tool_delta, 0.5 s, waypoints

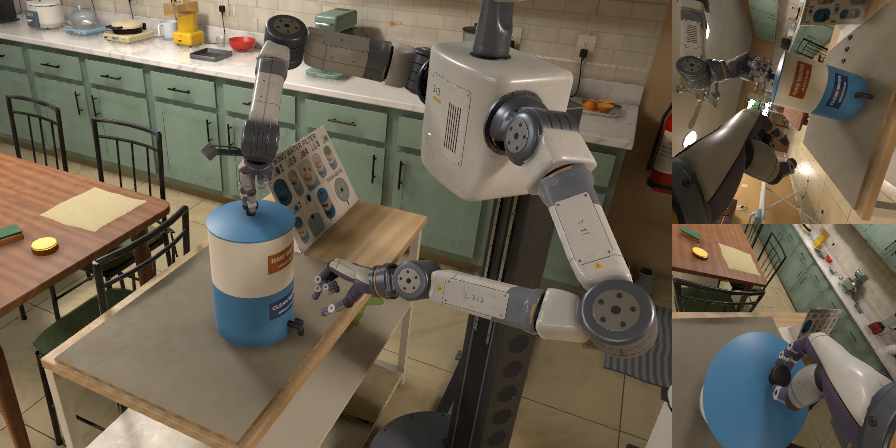R -180 620 1194, 0 100 0, -25 0 97, 27, tips 14 24 124, 25 66 125, 6 67 125, -11 43 56, -22 42 51. L -8 696 927, -67 74 -5, 45 35 -82, 13, tips 15 -28 124, 15 -67 126, 6 -44 74, -10 -40 66, -22 -39 59. Base. Camera 1776, 1 49 87, 100 -3 0

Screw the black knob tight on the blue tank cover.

R499501500500500501515t500492500i499510500m500508500r500498504l501498503 L500500500500500500501t500500500i500500499m500500500r500500500l500500500 B500500500
